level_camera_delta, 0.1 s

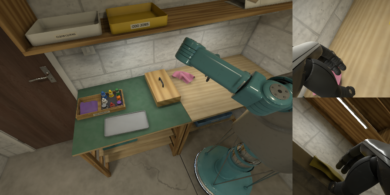R 799 805 631, -24 42 87, -12 -91 41, 30, tips 15 25 124, 21 70 125, 4 70 125. L 401 631 730, 1 100 0, -33 1 -94, 38, tips 15 -20 124, 21 -74 125, 4 -73 125. Base. Camera 1609, -4 75 66, 100 6 0

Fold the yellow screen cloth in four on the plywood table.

R501495495500500500493t500503500i500497500m500497500 L500500500500500500501t500500500 B500500500
